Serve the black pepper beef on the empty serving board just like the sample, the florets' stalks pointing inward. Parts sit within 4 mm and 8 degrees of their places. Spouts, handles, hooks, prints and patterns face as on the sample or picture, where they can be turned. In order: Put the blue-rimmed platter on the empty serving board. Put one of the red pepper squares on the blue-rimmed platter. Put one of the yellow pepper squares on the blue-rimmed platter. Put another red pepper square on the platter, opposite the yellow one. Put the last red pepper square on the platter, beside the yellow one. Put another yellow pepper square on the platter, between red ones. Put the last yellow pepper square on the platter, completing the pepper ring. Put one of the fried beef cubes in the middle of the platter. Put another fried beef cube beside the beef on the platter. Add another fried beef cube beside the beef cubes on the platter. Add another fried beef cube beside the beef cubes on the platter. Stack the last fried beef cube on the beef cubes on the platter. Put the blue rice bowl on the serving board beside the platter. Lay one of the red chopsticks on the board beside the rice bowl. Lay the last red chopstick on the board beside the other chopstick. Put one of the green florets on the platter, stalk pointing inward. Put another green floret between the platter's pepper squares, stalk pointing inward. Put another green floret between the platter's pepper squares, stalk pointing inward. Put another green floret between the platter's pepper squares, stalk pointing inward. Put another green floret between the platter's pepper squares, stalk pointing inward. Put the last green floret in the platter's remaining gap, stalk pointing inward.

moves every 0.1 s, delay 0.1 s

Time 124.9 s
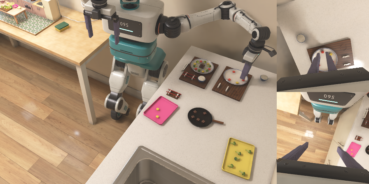C547 R460682505500600500591500459128e420631567 L639739500500600500437500422025e621682571

L499502500
L500500500
hold
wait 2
L500504500499500500497
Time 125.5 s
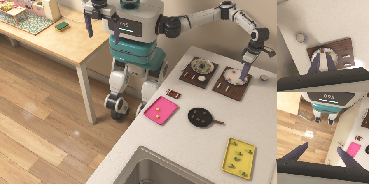C547 R460682505500600500591500459128e420631567 L639740500500600500437500422025e621682572

L500508500499500500496
L500509500
L500508500500500500497
L500506500
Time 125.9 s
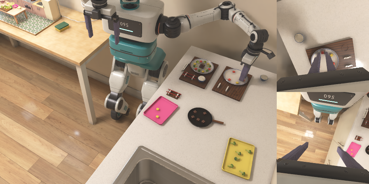C547 R460682505500600500591500459128e420631567 L639743500500600499437499422018e621683572

L500504501
hold
hold
L500500500500500500497
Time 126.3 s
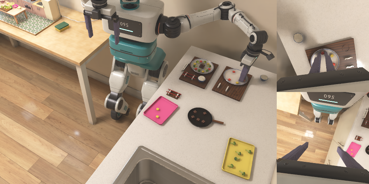C547 R460682505500600500591500459128e420631567 L639744500500600499437499422018e621684573

L500500500500500500496
hold
L500500500500500500497
hold
L500500500500500500496
L500499500500500500509
L500495500500499500509
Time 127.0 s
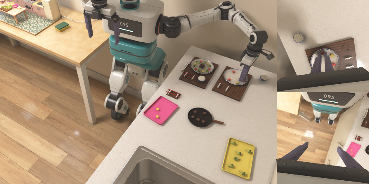C547 R460682505500600500591500459128e420631567 L639744500500600499437499422012e620684573

L500489500500497500500
L500485500500494500500
L500486500500492500500
L500496500501494500500
